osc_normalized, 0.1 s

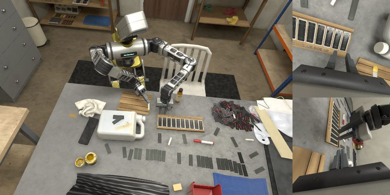R 420 72 814, 83 40 -39, 40 6 92, 1. L 505 153 776, 16 -8 -98, -28 -96 3, 27. Base. Camera 1096 -170 1848, -56 18 -81, 25 97 4

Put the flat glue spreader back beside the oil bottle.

[-0.002, 0.042, 0.000, 0.000, 0.000, 0.000, 1.00, -0.059, -0.057, 0.103, 0.009, 0.200, 0.031, 0.57, 0.000, 0.000, 0.000]
